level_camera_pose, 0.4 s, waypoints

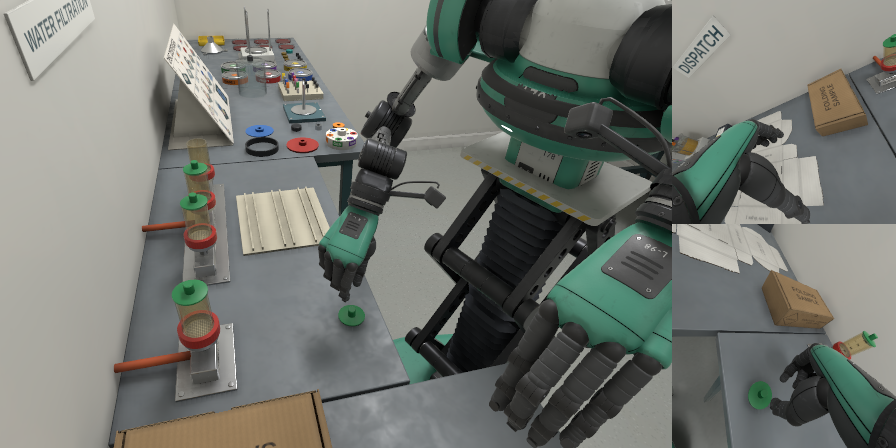R 45 510 503, -1 100 1, -50 0 -86, 14, tips 15 26 125, 15 67 125, 6 43 74, -10 40 66, -21 39 59. L 191 298 207, 0 100 -1, 82 1 57, 96, tips 15 12 123, 21 -106 124, 4 -106 125, -13 -107 122, -28 -104 102. Camera 585, 2 60 80, 100 -3 0
R511627376499600501450500414014t500500500i500500500m500500500r500500500l500500500 L548575302500600499582501557096t500500500i500500500m500500500r500500500l500500500

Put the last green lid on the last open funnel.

R512640375500600500451500413014i500501499
